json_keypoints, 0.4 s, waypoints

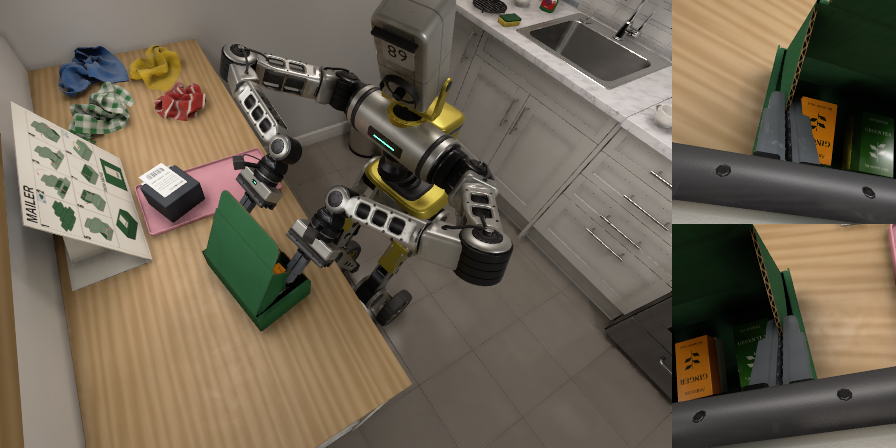R 500 -104 143, 73 -1 -68, -4 -100 -2, 2. L 499 104 143, 73 3 -68, 6 -100 2, 2. Base. Camera 700 410 864, -43 -39 -81, -75 66 7
{"right": {"points": [412.4, -102.6, 224.3, 500.6, -93.4, 142.7, 499.8, -115.3, 142.3]}, "left": {"points": [411.4, 100.4, 225.2, 499.6, 92.6, 143.4, 498.3, 114.6, 143.0]}, "base": [0.0, 0.0, 0.000]}

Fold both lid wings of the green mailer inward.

{"right": {"points": [380.0, -102.1, 168.5, 486.3, -93.9, 112.6, 485.7, -113.9, 112.0]}, "left": {"points": [378.8, 100.4, 168.8, 485.3, 93.8, 113.0, 484.3, 113.8, 112.3]}}
